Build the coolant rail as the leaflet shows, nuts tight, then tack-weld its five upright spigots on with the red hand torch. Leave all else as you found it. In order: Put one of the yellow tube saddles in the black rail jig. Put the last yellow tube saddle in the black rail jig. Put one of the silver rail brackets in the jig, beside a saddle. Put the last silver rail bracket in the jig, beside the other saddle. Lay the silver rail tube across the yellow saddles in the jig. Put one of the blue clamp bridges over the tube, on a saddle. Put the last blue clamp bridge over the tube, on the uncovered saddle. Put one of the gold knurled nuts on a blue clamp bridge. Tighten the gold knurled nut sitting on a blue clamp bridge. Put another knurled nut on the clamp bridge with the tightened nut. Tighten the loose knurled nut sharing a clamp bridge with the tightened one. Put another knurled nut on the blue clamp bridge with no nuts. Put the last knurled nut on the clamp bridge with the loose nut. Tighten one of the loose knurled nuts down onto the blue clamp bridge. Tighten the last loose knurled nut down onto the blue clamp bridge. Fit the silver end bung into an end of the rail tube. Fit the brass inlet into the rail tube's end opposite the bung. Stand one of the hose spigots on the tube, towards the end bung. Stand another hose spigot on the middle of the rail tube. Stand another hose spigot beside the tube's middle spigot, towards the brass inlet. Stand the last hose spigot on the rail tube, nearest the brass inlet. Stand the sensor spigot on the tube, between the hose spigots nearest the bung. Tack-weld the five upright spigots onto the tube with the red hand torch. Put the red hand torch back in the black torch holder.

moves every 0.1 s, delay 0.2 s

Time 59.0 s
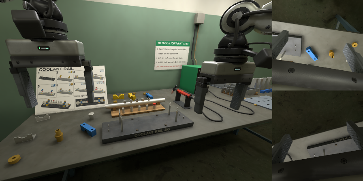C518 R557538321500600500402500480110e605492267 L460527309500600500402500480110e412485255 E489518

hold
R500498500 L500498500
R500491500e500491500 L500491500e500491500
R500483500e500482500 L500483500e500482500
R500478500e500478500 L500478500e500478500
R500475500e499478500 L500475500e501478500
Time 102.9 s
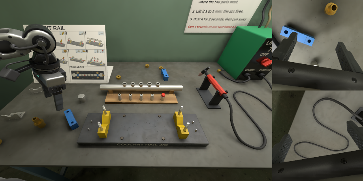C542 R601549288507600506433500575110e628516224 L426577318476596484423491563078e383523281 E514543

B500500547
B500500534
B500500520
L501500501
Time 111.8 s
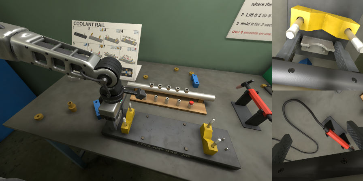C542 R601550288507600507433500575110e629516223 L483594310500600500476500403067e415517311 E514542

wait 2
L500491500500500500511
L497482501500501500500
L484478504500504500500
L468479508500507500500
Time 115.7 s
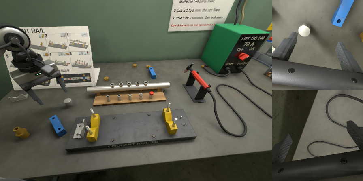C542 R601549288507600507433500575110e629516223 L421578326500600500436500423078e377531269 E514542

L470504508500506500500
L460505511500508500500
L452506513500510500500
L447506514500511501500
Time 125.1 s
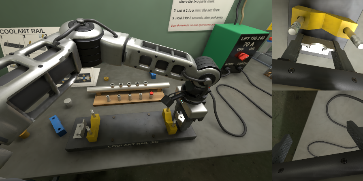C542 R601550288507600507433500575110e628516223 L542593309500600500490500599056e471524316 E514542

hold
L500500500
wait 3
L500500500500500500511
hold
hold
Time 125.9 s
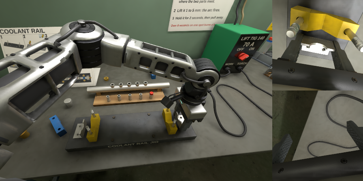C542 R601550288507600507433500575110e629516223 L542594309500600500490500599056e471525316 E514542

hold
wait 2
L500492500
L500481500
L499467500500499500500
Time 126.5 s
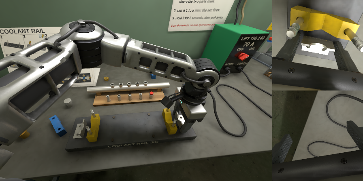C542 R601550288507600507433500575110e628516223 L542594309500600500490500599067e471525316 E514542

L498456501500497500479
L496447505500491500500
L492444508500485500500
L487450512500477500500
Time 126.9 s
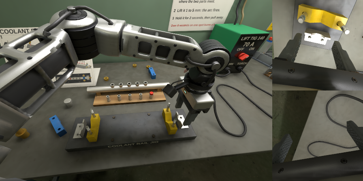C542 R601550288507600507433500575110e628516223 L541581309500600500488500599046e470518316 E514542

L484458515500471500500
L483468517500468500500e484479496
L483477517500468500500
L482483516500468501500
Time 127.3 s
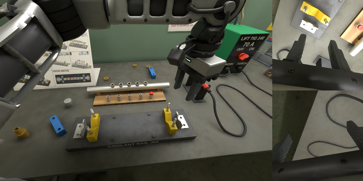C542 R601550288507600507433500575110e628516223 L537561313500600500461500592046e464507314 E514542

L482487517500468501500
L483491517500468500500
L483493516500468500500
L482495517500468500500e485493498
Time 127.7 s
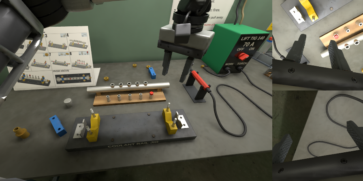C542 R601549288507600507433500575110e628516223 L528550321500600500418500557046e457501313 E514542

L482497517500467500500e485493498
L483498516500467500500e486495498
L483499516500468500500
L482499517500468500500
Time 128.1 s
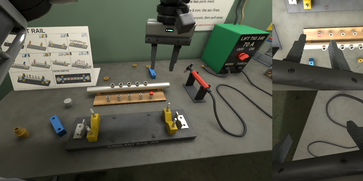C542 R601550288507600507433500575110e628516223 L520548329500600500401500510046e450498313 E514543

L482500517500468500500
L483500516500468500500
L483500516500468500500
L482500517500468500500e491496497
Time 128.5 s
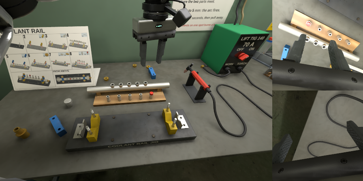C542 R601550288507600507433500575110e629516223 L512547336500600500408500461046e444498312 E514542

L482500517500468500500
L483500516500468500500
L483501516500468500500
L482505517500468501500
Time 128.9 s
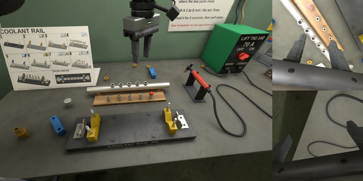C542 R601549288507600507433500575110e628516223 L504547344500600500438500422046e440496311 E514543

L483509517500468501500
L484520515501470500500
L486531513501474500500e492507502
L491538508500484500500
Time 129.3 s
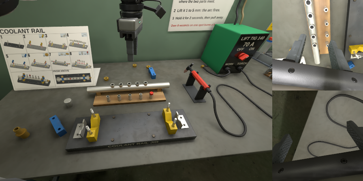C542 R601549288507600507433500575110e629516223 L497549351500600499483499401046e437497311 E514542

L497541503500493500500
L499542501
L500540500
L500531500
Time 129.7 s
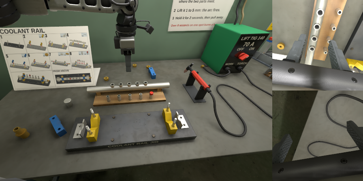C542 R601549288507600507433500575110e628516223 L492565355500600500510500401046e434502313 E514542

L500521500
L500511500
hold
hold
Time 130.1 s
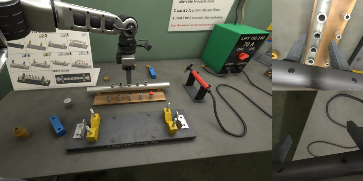C542 R601549288507600507433500575110e628516223 L492579355500600500510500401046e434508315 E514542

hold
L500507500
L500516500
L500522501
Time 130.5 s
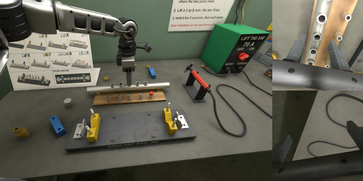C542 R601549288507600507433500575110e628516223 L492580355500600500510500401046e434509315 E514543

L500524500e504507503
L500522500
L500517500
L500510500
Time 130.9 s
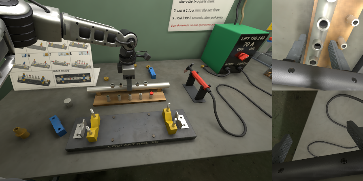C542 R601550288507600507433500575110e628516223 L492590355500600500510500401046e435512317 E514542

hold
hold
L500499500500500500460
L499499500500500500460
L500500500500500500460
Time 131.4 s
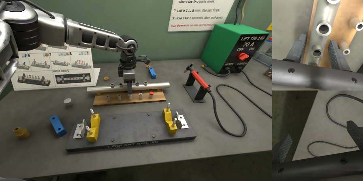C542 R601550288507600507433500575110e628516223 L493594355500600500510500401046e436514317 E514542

L500500499500500500490
L500500500500500500490
L500500500500500500490
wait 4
L500491499
L500480499
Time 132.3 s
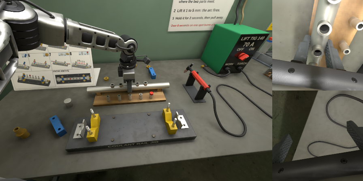C542 R601550288507600507433500575110e628516223 L492594355500600500510500401030e436514317 E514542

L501465498
L501453493
L503454483
L503461473
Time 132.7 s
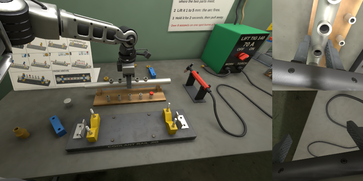C542 R601550288507600506433500575110e628516223 L492584354500600500510500401030e435511316 E514542

L504474463
L505484457e491483490
L505492454e493485490
L505495453e495488492
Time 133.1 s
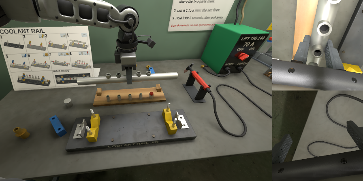C542 R601550288507600506433500575110e629516223 L494571340500600500510500401030e430502312 E514542

L505497453e497489493
L505497454e500489494
L505498454e503489494
L505500458e506490495
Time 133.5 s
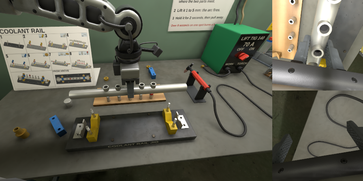C542 R601549288507600506433500575110e629516223 L496569320500600501510501401030e427496308 E514543

L503505472e507495499
L502509487e506500502
L500507495e503502502
Le501501500
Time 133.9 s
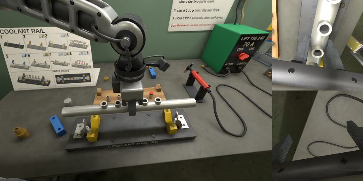C542 R601550288507600507433500575110e628516223 L498572305500600501510501401030e429492306 E514542

hold
hold
L501505500
L501513500
L500519500
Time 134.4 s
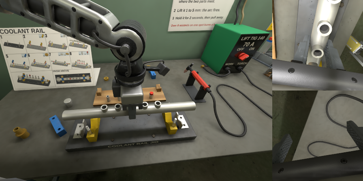C542 R601550288507600506433500575110e628516223 L498573304500600500510500401030e430493307 E514542

L500519500
L500517499e507506505
L500513499e506504503
L500508500e504503502
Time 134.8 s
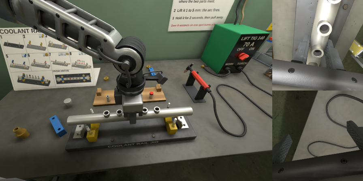C542 R601550288507600506433500575110e629516223 L498582304500600500510500401030e432497310 E514542

L500505500e503502501
L500503500e502502501
L500503499e502502501
Le501500500
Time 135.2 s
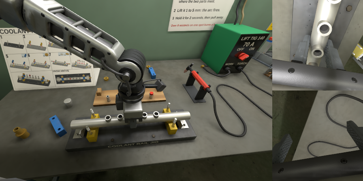C542 R601550288507600506433500575110e629516223 L498587304500600500510500401030e434498311 E514542

hold
L500498500
hold
L500501500500500500511
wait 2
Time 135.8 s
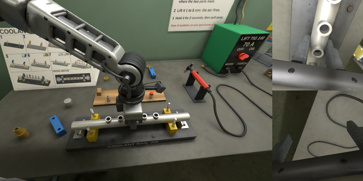C542 R601550288507600507433500575110e628516223 L498588304500600500510500401030e435499312 E514542

hold
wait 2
L500491500500500500540
L499481500500500500540
L496470500500499500540
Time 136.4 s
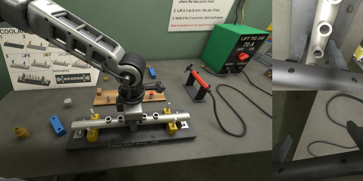C542 R601550288507600507433500575110e628516223 L498589304500600500510500401041e435499312 E514542

L490462500500497500536
L475462500500493500500e465486480
L459469501499489500500e452492474
L449483502499486500500
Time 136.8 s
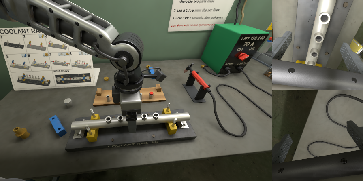C542 R601550288507600506433500575110e628516223 L496576304500600500512500401110e429494307 E514542

L444495502500485501500
L442500502500484501500
L442500502500484501500e444543467
L442501502500484501500e449555465
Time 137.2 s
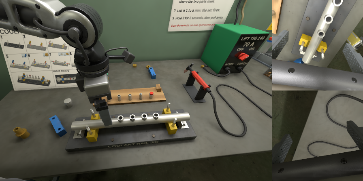C542 R601550288507600506433500575110e629516223 L475567305501600500531500405110e405496295 E514542

L441502502499483501500
L441503502499483501500
L444507502500485501500
L453520502500487502500
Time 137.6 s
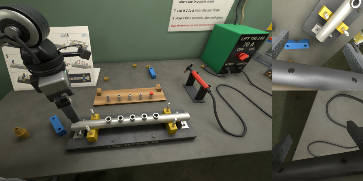C542 R601550288507600507433500575110e629516223 L453567306501600500551500414110e382518278 E514543

L464532501500490502500
L478537501500494501500e496518475
L490537501500497501500e497504484
L497530500e498498492
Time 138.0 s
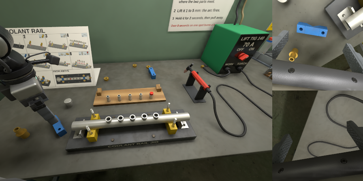C542 R601550288507600507433500575110e629516223 L429575306501600500569499428110e375539261 E514542

L499520500
L500510500
L500503500
hold
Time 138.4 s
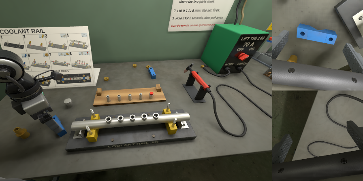C542 R601550288507600507433500575110e629516223 L426589306500600500571500429110e374539256 E514542

hold
L499506500
L499513499
L499518499
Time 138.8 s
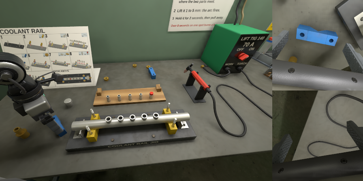C542 R601550288507600507433500575110e629516223 L426590306500600500571500430110e374539256 E514542

L500519500
L500517500
L500513500
L500507500
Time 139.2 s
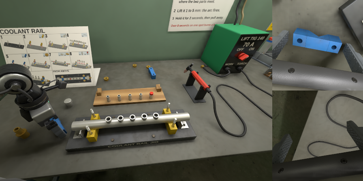C542 R601550288507600507433500575110e629516223 L426598306500600500571500430110e374539256 E514542

hold
hold
L500500500500500500460
L500500500500500500460
L500500500500500500460
